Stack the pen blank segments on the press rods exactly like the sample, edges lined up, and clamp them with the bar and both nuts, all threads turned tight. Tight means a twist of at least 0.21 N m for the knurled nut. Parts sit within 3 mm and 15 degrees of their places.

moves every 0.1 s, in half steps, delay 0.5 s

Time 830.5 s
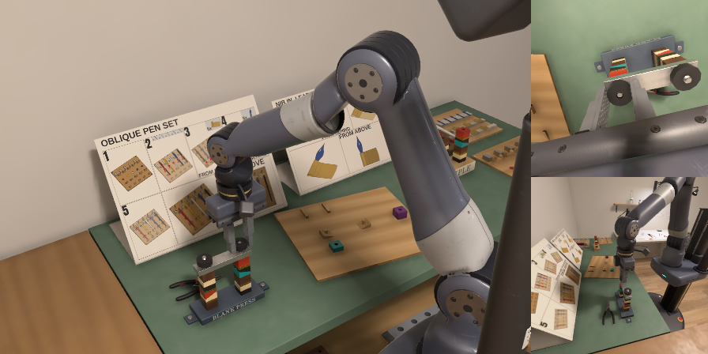C531 R477685488500600500408500462029e536577449

R500502500500620500500
R500502502500620500500
R500502502500618500500
R500502502502620500500
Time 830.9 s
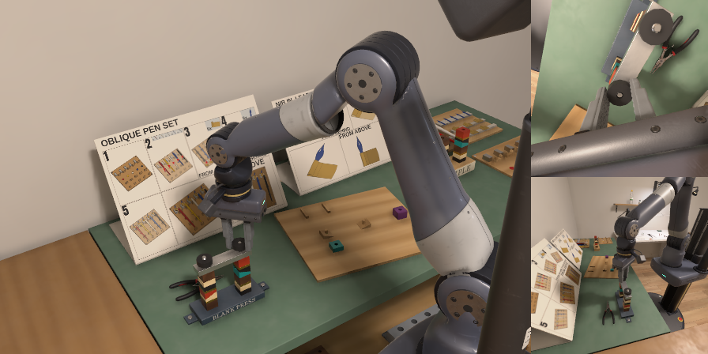C531 R477685488500600500412500548029e536578450

R502502502502618500500
R502502502502620502500
R502502502500618502500
R502502502500618500500
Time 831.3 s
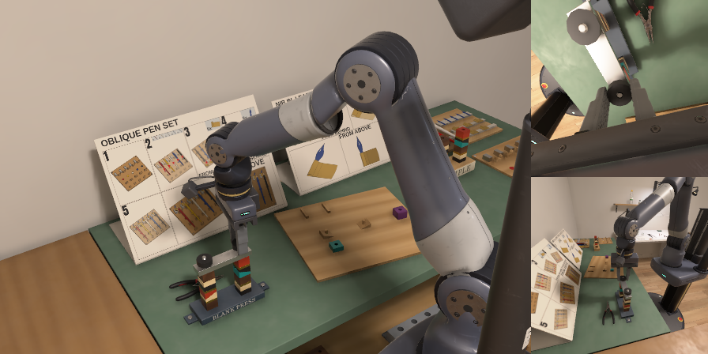C531 R477685488500600500483500599029e535578450

R502502502500620500500
R502502502500620500500
R502502502500618500500
R502502502502618500500
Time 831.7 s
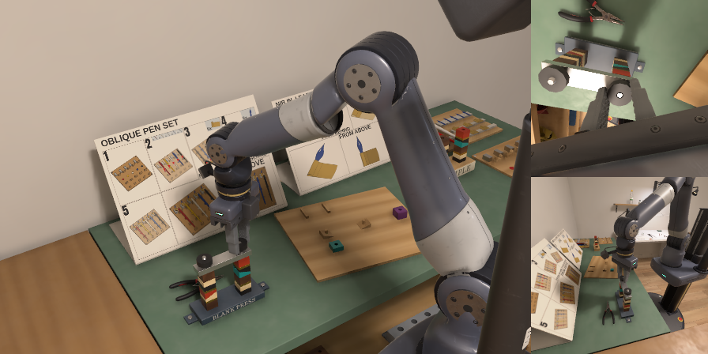C531 R477685488500600500566500575029e536578450

R502502500502620500500
R502502500502620502500
R502502500500620502500
R502502500500620502500
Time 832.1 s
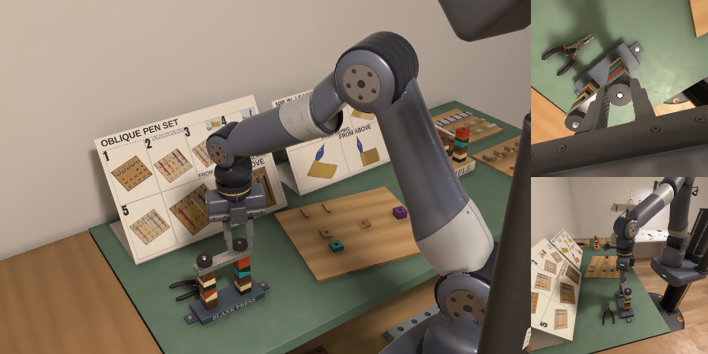C531 R477685489500600500600500496029e536578450

R502500500500620500500
R502500500500618500500
R502500500502610500500
R502500500502568500500
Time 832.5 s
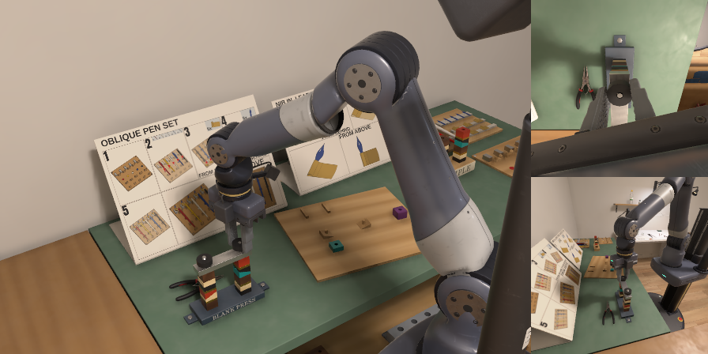C531 R477685488500600500567500426029e536578450

R502500500500522500500
R502500500500504500500
hold
hold
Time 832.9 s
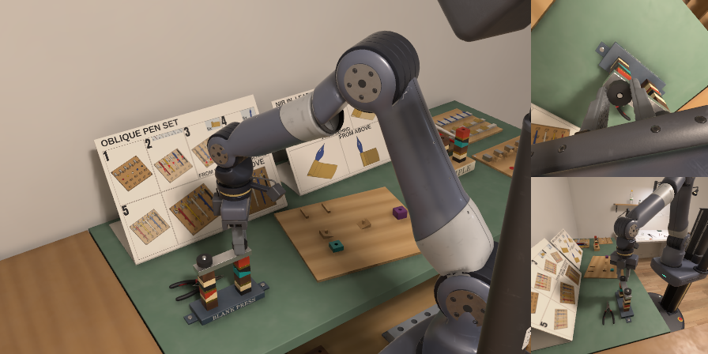C531 R478685488500600500475500403029e536578450

R502500500500500500510
R502500500500500500509
hold
hold
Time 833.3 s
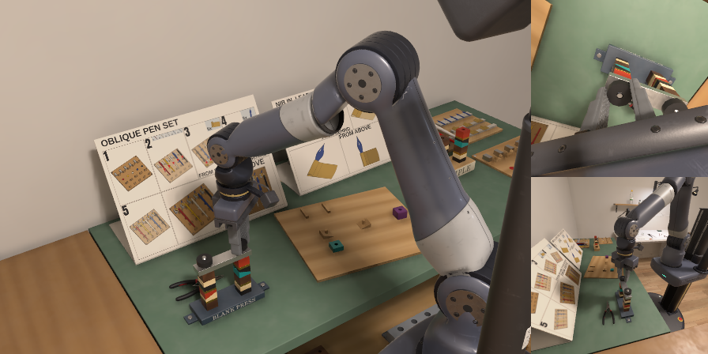C531 R478685488500600500465500406029e536578450

R502500502500492500500
R500500502500450500500
R498500500500406500500
R500498500500386500500
R502498500500384500500
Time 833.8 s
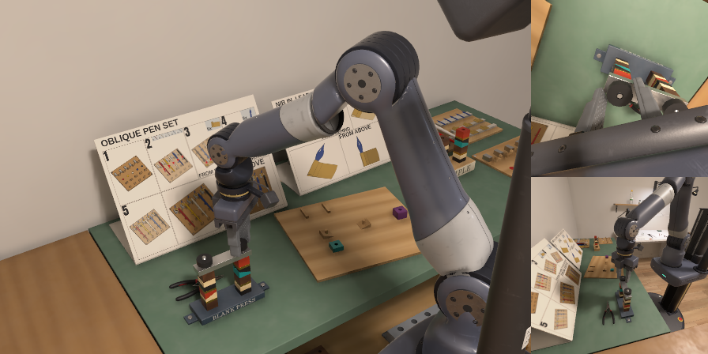C531 R478685488500600500465500406038e536578450

R502498500500382500500
R502500500498382500500
R502500500498382500500
R502498500500382500500
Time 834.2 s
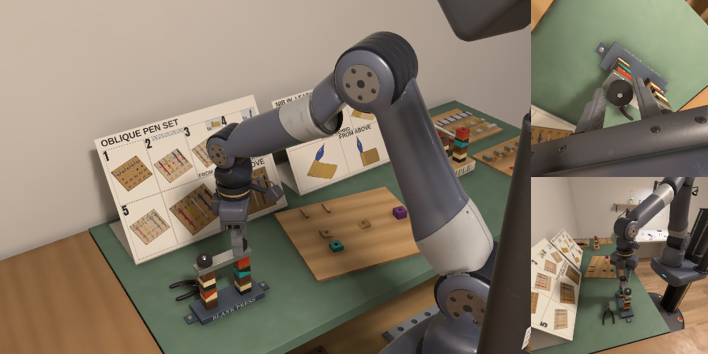C531 R477686488501600500501500400038e535578450

R502498500500382500500
R502498500500384500500
R502500500498384500500
R502500500498382500500
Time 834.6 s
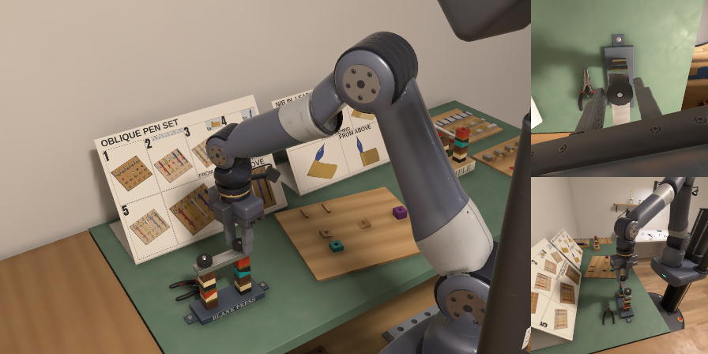C531 R477686488500600500585500448038e535578450

R502498502500382500500
R502498500500382500500
R502498500500384500500
R502500500500384500500
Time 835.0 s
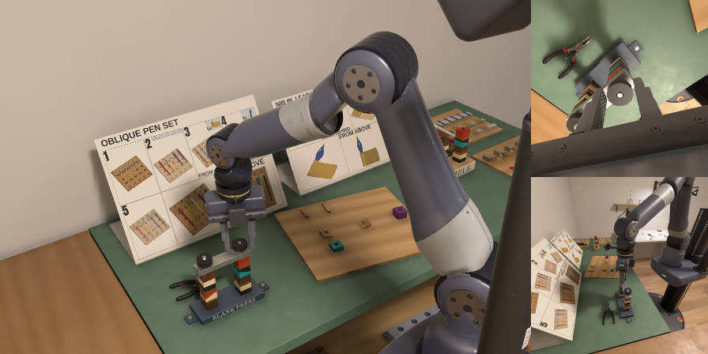C531 R477686488500600500597500523038e536578450

R502500500500382500500
R502498500500380500500
R502498500500382500500
R502498500500384500500
